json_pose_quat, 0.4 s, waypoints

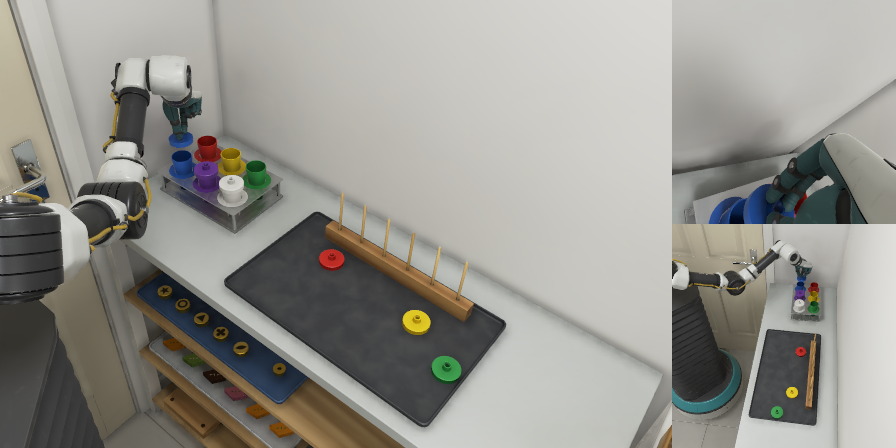R 685 -282 1013, 0 0 -100, 100 0 0, 5, tips 14 35 124, 24 55 126, 5 56 125, -10 43 56, -22 41 51. Base. Camera -507 -459 1815, 73 -12 -67, -11 -99 5
{"arm": {"position": [0.685, -0.282, 1.013], "rotation": [0.000, 0.709, 0.705, -0.002], "gripper": 0.005, "thumb": [0.014, 0.035, 0.124], "index": [0.024, 0.055, 0.126], "middle": [0.005, 0.056, 0.125], "ring": [-0.010, 0.043, 0.056], "little": [-0.022, 0.041, 0.051]}, "base": [0.000, 0.000, 0.000]}

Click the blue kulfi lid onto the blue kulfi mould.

{"arm": {"position": [0.680, -0.286, 1.012], "rotation": [0.000, 0.709, 0.705, 0.000], "gripper": 0.000, "thumb": [0.017, 0.049, 0.120], "index": [0.022, 0.047, 0.123], "middle": [0.005, 0.050, 0.122], "ring": [-0.011, 0.042, 0.056], "little": [-0.021, 0.041, 0.052]}, "base": [0.002, 0.001, 0.009]}
